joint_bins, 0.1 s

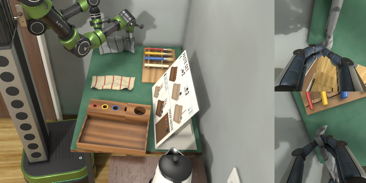R joints -38 24 74 31 -50 141, 553 224 126, 11 24 -96, -38 -89 -27, 0, tips 0 -8 147, 12 6 148, -12 7 148. L joints 11 -17 128 25 -110 83, 363 268 128, 12 28 -95, -3 -96 -29, 0, tips 0 13 143, 12 -1 143, -12 0 145. Torso joints 718. Base. Camera 270 -1229 1017, 17 72 -67, 98 -20 3

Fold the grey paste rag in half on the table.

132 123 129 139 132 118 0 128 128 128 128 128 128 128 128 128 118 125 125 121 137 133 0 128 128 128 128 128 128 128 128 128 128 128 128 128
